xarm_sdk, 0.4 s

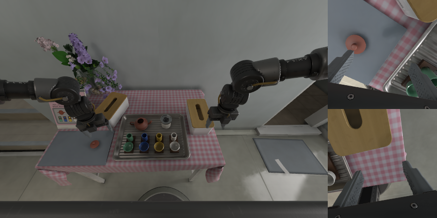R 451 -257 162, 0 0 -100, 4 -100 0, 68. L 444 338 104, 0 -1 -100, 32 -95 1, 96. Base. Head 0 50. Camera 127 0 672, 64 0 -77, 0 -100 0
right.set_servo_cartesian([450.6, -256.8, 161.7, -179.8, 0.2, 2.2])
right.set_gripper_position(528)
left.set_servo_cartesian([443.7, 338.0, 104.2, 179.7, 0.0, 18.8])
left.set_gripper_position(743)
base.move(0.0, 0.0, 0.0)
head.move(0.0, 49.9)

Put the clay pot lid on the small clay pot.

left.set_servo_cartesian([414.5, 395.0, 97.8, 179.9, -0.1, 10.2])
head.move(0.1, 49.9)
